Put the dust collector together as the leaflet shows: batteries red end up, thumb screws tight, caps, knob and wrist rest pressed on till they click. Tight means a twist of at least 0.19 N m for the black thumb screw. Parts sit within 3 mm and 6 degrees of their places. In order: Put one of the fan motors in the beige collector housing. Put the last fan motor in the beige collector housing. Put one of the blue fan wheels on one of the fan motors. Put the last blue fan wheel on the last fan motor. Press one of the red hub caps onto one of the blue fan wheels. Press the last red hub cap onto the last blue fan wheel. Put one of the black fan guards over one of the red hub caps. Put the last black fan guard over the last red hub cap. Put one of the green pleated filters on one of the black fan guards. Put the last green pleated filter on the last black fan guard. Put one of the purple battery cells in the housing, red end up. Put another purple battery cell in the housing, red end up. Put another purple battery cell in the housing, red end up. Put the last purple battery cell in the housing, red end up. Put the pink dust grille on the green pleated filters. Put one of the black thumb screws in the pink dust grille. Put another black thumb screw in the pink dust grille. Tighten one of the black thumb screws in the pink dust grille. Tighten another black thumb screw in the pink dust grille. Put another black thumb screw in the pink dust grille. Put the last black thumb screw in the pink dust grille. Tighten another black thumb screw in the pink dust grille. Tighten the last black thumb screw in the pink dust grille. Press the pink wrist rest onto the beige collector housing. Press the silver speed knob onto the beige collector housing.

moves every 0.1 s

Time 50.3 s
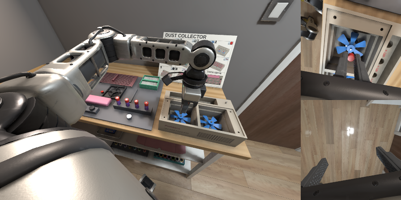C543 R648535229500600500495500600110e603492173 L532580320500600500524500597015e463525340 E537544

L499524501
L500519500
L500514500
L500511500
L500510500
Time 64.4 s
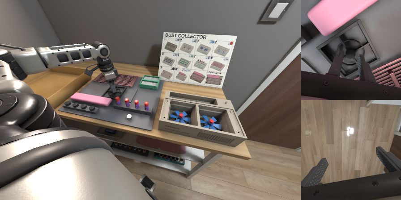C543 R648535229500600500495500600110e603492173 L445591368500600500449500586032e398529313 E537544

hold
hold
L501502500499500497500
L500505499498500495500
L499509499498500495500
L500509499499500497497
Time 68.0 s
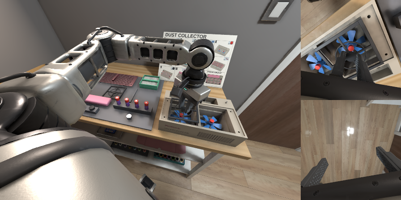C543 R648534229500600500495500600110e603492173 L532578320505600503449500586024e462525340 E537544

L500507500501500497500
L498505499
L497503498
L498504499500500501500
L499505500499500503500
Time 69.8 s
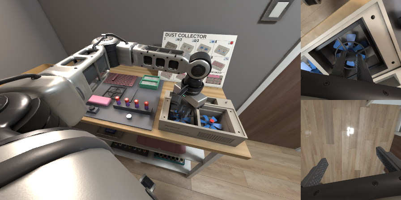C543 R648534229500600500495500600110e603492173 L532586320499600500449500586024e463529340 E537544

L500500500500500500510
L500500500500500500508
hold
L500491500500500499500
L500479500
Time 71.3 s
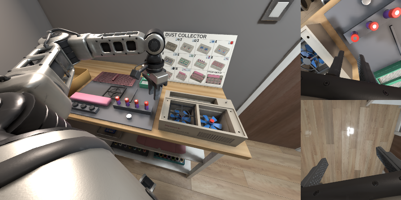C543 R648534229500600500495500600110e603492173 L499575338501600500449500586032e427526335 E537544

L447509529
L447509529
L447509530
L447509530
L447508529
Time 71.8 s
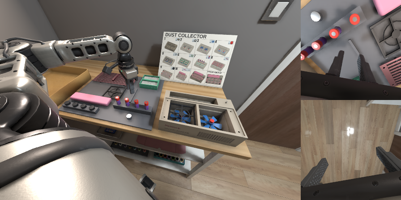C543 R648534229500600500495500600110e603492173 L471580354501600500449501586032e406529322 E537544

L447509529
L451511528
L456515524
L469519517
L482522510
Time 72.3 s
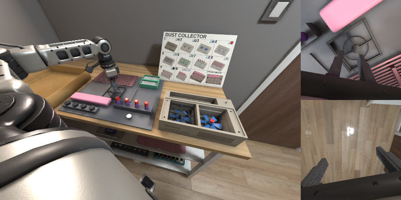C543 R648534229500600500495500600110e603492173 L447587367501600500449501586032e398529314 E537544

L493516504
hold
L500500500
hold
hold
L500503500499500498500
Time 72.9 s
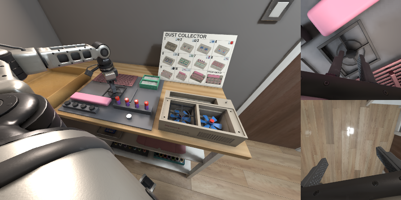C543 R648534229500600500495500600110e603492173 L445591368500600500449500586032e398529313 E537544

L501506500499500495500
L500509500499500495500
L500509500499500496497
L500507500
L499503500500500500483
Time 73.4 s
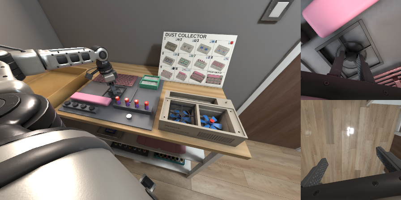C543 R648534229500600500495500600110e603492173 L445595368507600498449505586029e397529313 E537544

hold
L500499500500500500500
L501490499
L503478499
L513469494
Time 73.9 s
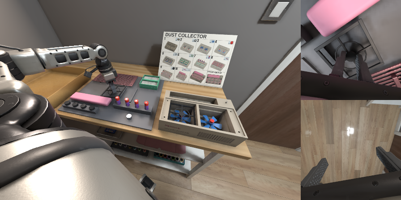C543 R648534229500600500495500600110e603492173 L446591368507600498449505586024e397529312 E537544

L527465487500501501500
L540471481500500502500
L548480477500500503500
L553487475501500503500e522498523
Re500498499 L554489475501500502500e527495526
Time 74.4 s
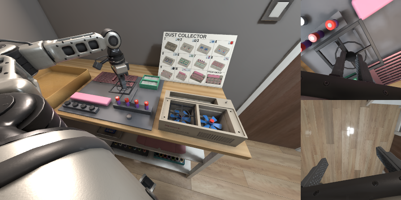C543 R648534229500600500495500600110e603492173 L466578358503600500449502586024e404529320 E537544

L554491474500500502500e532495526
L554493474500500502500e539497528
L555495474e543497527
L555496474e546495524
L555499473e548496521
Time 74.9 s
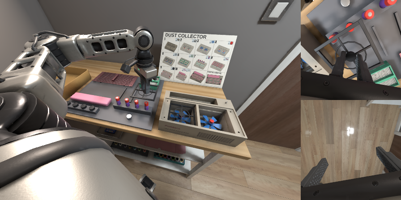C543 R648534229500600500495500600110e603492173 L495575344500600500449500586024e424527334 E537544

L555500473e552497518
L555501474e553495514
L555501474e556497510
L555502474e559499505
L556502474e558500501
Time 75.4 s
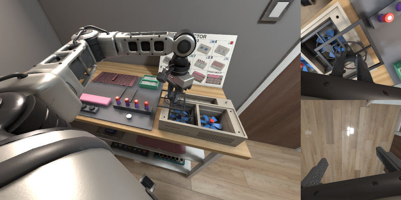C543 R648534229500600500495500600110e603492173 L525574330500600500449500586024e454524341 E537544

L555502474e558499496
L555501474e558499491
L554503474e557500486
L552502475e554499482
L542501480
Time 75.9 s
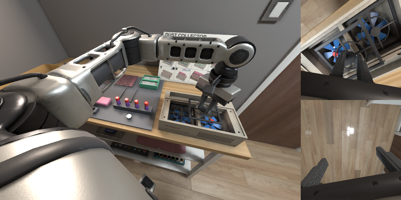C543 R648534229500600500495500600110e603492173 L554576316500600500449500586024e484524335 E537544

L530501486
L517501493
L506500498
hold
hold
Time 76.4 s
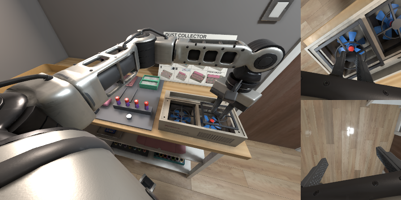C543 R648534229500600500495500600110e603492173 L562576312500600500449500586024e492525331 E537544

L501504501502500498500
L502508501503500495500
L501509501503500495500
L500507501
L498505499501500499500
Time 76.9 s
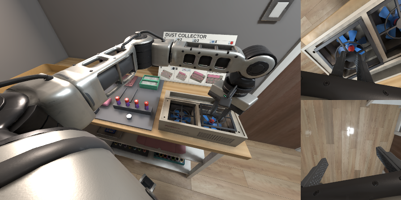C543 R648534229500600500495500600110e603492173 L563579312506600504449500586024e491526332 E537544

L497503498
L497503499499500501500
L499505500498500503500
L500507500498500504500
L500507500498500504500
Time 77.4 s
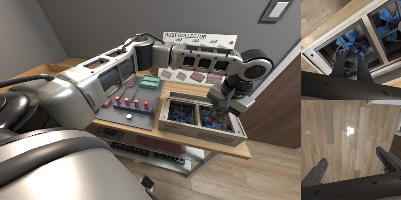C543 R648534229500600500495500600110e603492173 L562582312503600502449500586024e491527332 E537544

L500507501
L501509501499500501500
L501509500499500501500
L501508500
hold
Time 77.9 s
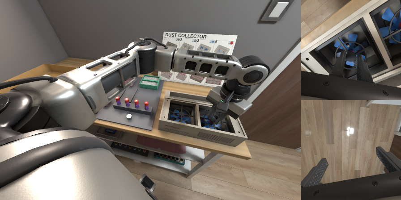C543 R648534229500600500495500600110e603492173 L562586312500600500449500586024e492530331 E537544

hold
L500501500
hold
L500501500500500500510
L500501500500500500508
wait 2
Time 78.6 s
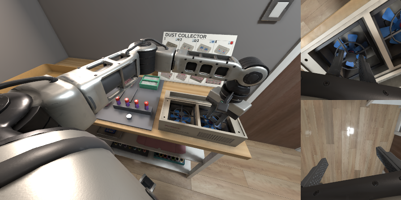C543 R648534229500600500495500600110e603492173 L562586312500600500449500586032e493530331 E537544

L500498500
L500487500
L500474501
L498466502e499480500
L495466506500501500500e494480502
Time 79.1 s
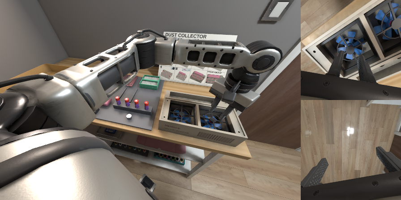C543 R648534229500600500495500600110e603492173 L562575313500600500449500586032e492525331 E537544

L487477516500505500500e485489507
L478491528500509500500e475497512
L469501539500511500500e466501515
L463504546500512500497
L461506548500513500500
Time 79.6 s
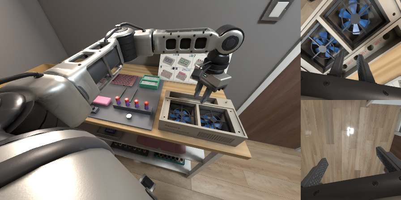C543 R648534229500600500495500600110e603492173 L547572331501600500465500594029e478523337 E537544

L461506548500513501500
L462506548500513501500
L461506549500514500500e466502505
Re500500499 L461506549500514500500
L461505548501514500497
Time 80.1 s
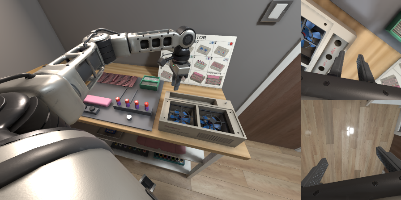C543 R648535229500600500495500600110e604492173 L527576357500600500489500599027e458526341 E537544

L461507548500514501500e475501499
L462504548500514500500
L461505548501514500500
L462506548501513500500
L465509544501513500500
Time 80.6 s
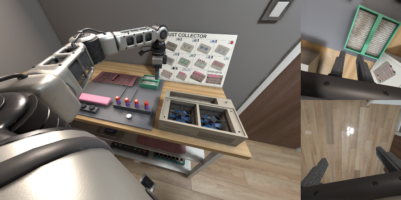C543 R648534229500600500495500600110e603492173 L506578382501600500514500599026e448527340 E537544

L470513538500513501500
L479518526500508501500
L489520514
L496514505
hold
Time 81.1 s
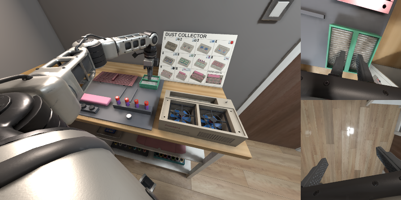C543 R648534229500600500495500600110e603492173 L498586392500600499523501597026e448530340 E537544

L501501500
hold
L500501500
L500505499
L500510499
L500511499
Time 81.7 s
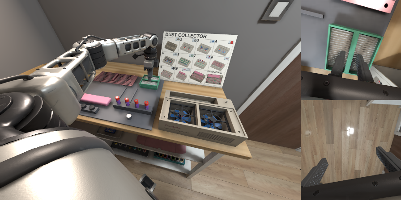C543 R648534229500600500495500600110e603492173 L498588392500600500523500597026e448531340 E537544

L500509500500500500491
L500506500
hold
hold
L500499500500500500483
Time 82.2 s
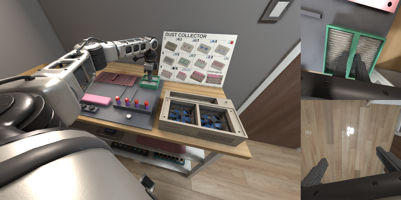C543 R648534229500600500495500600110e603492173 L498591392500600500523500597017e448533340 E537544

hold
L500498500e498494499
L501488498e497490499
L503476494e495489500
L509469481
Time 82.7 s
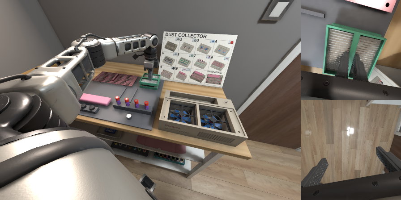C543 R648534229500600500495500600110e603492173 L499586390500600500523500597011e447530340 E537544

L516469467
L521474455
L524481449
L525488446
L526492445499501500500e503494500
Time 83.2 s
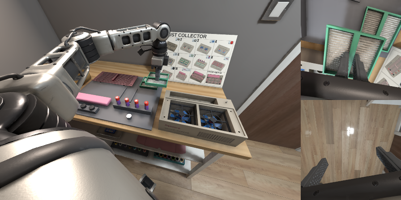C543 R648534229500600500495500600110e603492173 L509574368500600501523500597011e443526340 E537544

L527496445
L527499445
L526502445
L526503445
L526503446
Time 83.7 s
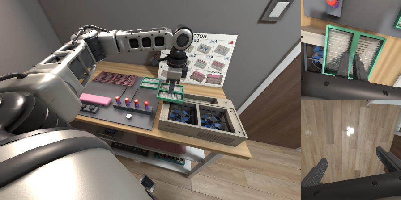C543 R648534229500600500495500600110e603492173 L523573339500600500524500597011e452525340 E537544

L524503449
L519502459e526496499
L514501471500501499500
L508500485
L502501495
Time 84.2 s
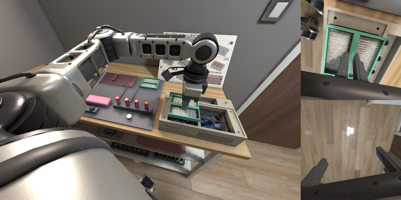C543 R648534229500600500495500600110e603492173 L532575320500600500525499597011e463524340 E537544

hold
L500500500
hold
L501504501502500498500
L501509501503499495500
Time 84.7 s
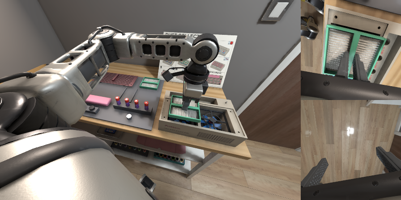C543 R648534229500600500495500600110e603492173 L532575320502600501525498597011e463525340 E537544

L500510500502499495500
L500507500501500497500
L499505499
L497503498
L497503499500500501500
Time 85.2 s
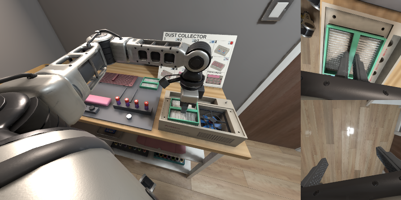C543 R648534229500600500495500600110e603492173 L532579319507600504524495597011e460527341 E537544

L499505500499500503500
L500507500498500504500
L501507500497500504500
L501508500498500503500
L501508501
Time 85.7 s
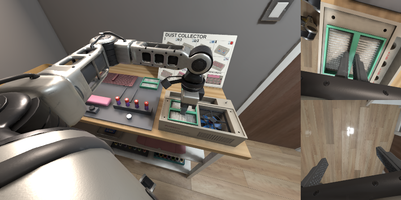C543 R648534229500600500495500600110e603492173 L532582319501600500525500597011e463528340 E537544

L501506501
hold
L500501500500500500500
hold
L500501500500500500511
hold
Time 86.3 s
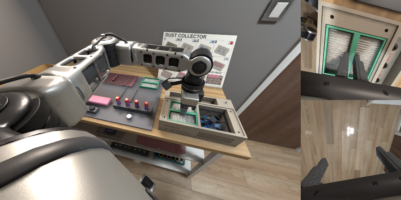C543 R648534229500600500495500600110e603492173 L532583320500600500525500597013e463529340 E537544

hold
hold
L500499500
L500489500
L500478501
L496476509
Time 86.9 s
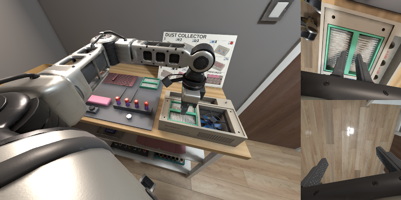C543 R648534229500600500495500600110e603492173 L532579320500600500525500597022e463527340 E537544

L491481519
L485491533
L479500544
L475505551e469500499
L475506553
